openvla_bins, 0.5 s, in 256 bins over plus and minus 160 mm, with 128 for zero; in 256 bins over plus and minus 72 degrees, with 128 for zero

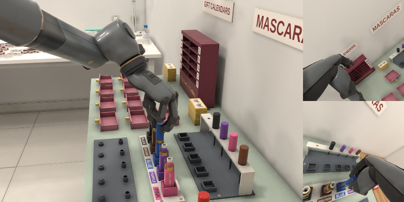R 21 54 736, 0 92 39, 87 20 -46, 10, tips 14 33 123, 24 58 124, 6 61 124, -14 43 56. L -25 -355 983, 0 92 39, -99 5 -11, 96, tips 17 13 122, 29 -106 123, 6 -107 125, -18 -107 121. Base. Camera 448, 0 -92 -39

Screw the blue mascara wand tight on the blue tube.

128 128 128 128 128 128 56 127 118 129 129 136 129 128 135 129 128 127 130 128 128 128 128 128 128 255 128 128 128 128 128 128 128 128 128 128 128 128 128 128 128
